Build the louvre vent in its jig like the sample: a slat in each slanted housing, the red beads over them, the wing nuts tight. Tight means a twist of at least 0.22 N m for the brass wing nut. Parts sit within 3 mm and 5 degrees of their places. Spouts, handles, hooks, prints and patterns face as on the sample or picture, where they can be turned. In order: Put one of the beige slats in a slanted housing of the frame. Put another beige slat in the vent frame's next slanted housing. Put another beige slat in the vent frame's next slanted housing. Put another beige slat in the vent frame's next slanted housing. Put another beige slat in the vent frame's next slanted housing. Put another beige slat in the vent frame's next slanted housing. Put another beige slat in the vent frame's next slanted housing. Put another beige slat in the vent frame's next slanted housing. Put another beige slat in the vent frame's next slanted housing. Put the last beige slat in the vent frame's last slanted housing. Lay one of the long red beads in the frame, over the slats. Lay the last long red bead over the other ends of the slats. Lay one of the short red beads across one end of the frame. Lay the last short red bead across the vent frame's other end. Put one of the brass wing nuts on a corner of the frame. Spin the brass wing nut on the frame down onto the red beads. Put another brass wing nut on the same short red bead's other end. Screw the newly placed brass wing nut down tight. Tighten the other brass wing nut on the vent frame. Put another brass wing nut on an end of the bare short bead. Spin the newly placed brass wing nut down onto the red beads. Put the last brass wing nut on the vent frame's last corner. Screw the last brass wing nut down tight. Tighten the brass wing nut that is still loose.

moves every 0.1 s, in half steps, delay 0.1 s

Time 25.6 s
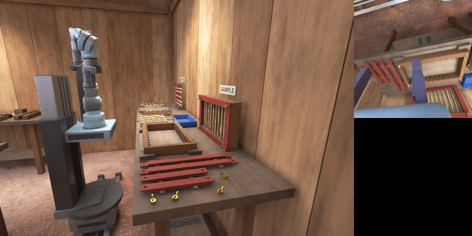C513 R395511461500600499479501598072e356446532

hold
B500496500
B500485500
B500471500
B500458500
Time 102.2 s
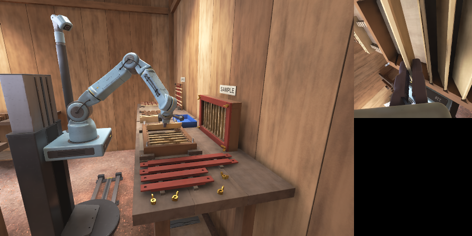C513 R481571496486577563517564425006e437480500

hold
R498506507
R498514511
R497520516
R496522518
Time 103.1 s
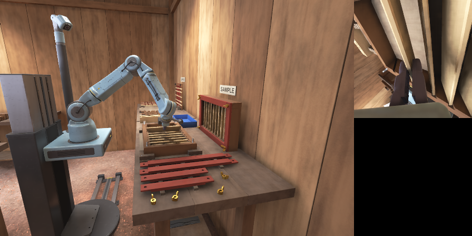C513 R480579502486577563517564425006e439483505

R494530525
R495524521
R498512511
hold
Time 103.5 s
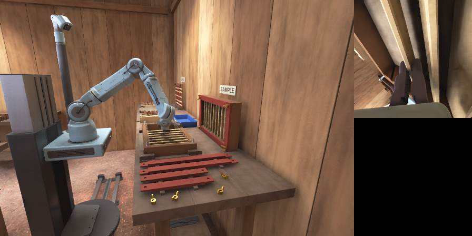C513 R478585507485577563517564425006e440487508

R500500500
hold
R500500500500500500510
R500500500500500500508
hold
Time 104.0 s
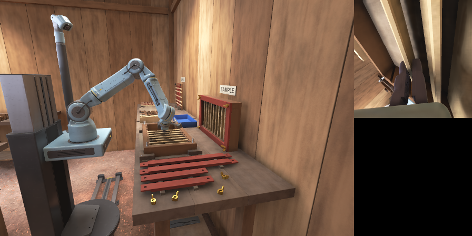C513 R478586508486577563517564425008e440487509

hold
R499498498
R502490489
R505478477
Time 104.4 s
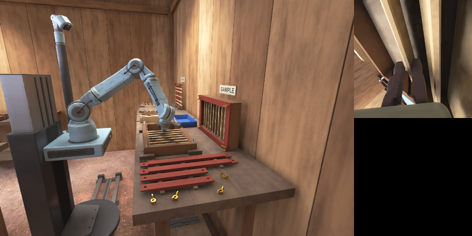C513 R478586507486577563517564425014e440487509

R509458463
R510442461
R496444501496500499500
R480460553489500498500
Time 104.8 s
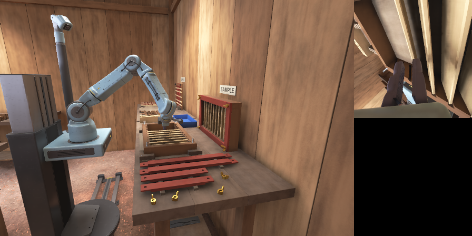C513 R479574501486577562517563425014e436480505

R470478591484498497500
R467492600486500496500
R467498602487500498500e442484583
R466498603487500498500e439488582
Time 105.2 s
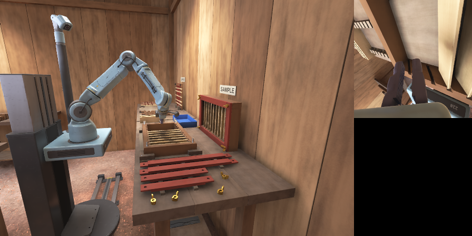C513 R474571520488583554519556419014e427475517

R466498605486500496500
R467498602488500496500
R469498601488500496500
R468498604487500498500
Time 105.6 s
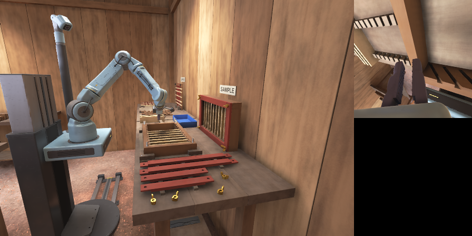C513 R466571542489588546520547414014e413473534

R466498605487500498500
R466498603486500496500
R467498602486500496500
R468498604488500496500
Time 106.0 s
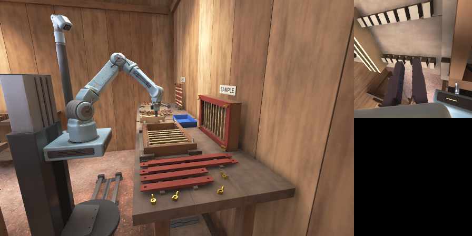C513 R459571565491593536521537409014e399474547

R469498601488500496500
R466498603486500496500
R467500602487500498500
R467504602489500498500e452544552
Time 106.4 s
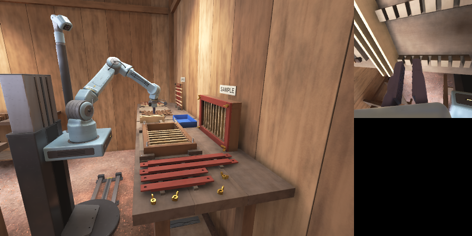C513 R452570588494596526522527406014e387479559

R471512595489500498500
R472520586490500497500
R481520562493500498500
R489514536496500499500
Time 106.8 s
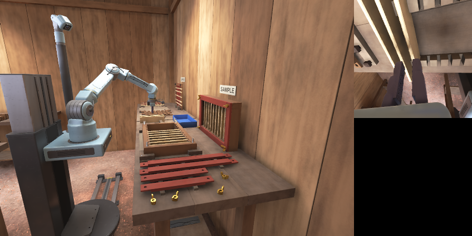C513 R445573607496598518522519404014e378489569

R497506516
hold
hold
hold
R502510493492500496500
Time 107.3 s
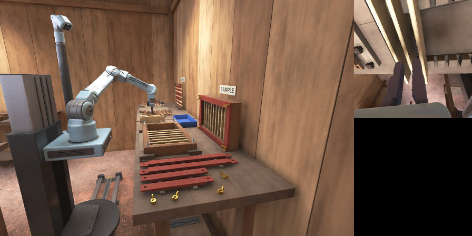C513 R444574610496599517522517404014e377493572

R502518489484500495500
R502528487477498495500
R504534486477500495500e486548528
R503538490486500496500e484552529
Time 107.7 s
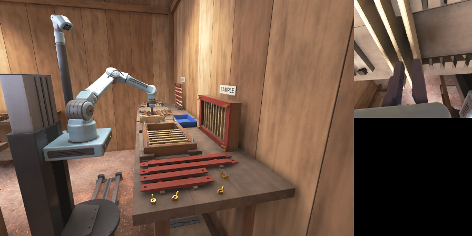C513 R445578608498600506523507403014e376497574

R501536497e492538520
R498528501
R499520504
R499512503
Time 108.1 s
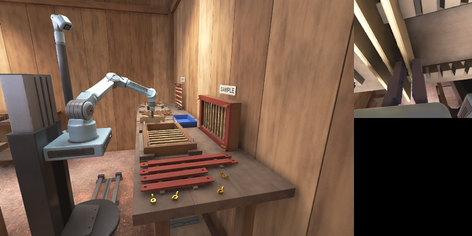C513 R445585607500600500523500403014e374505579

hold
hold
hold
R501500502498500501486
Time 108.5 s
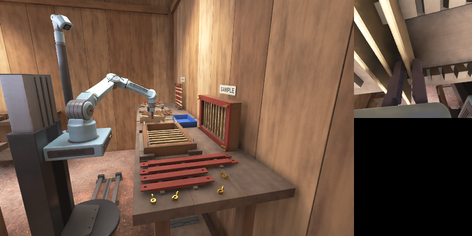C513 R445587608500600500523500403014e374506579

hold
hold
hold
R500498500
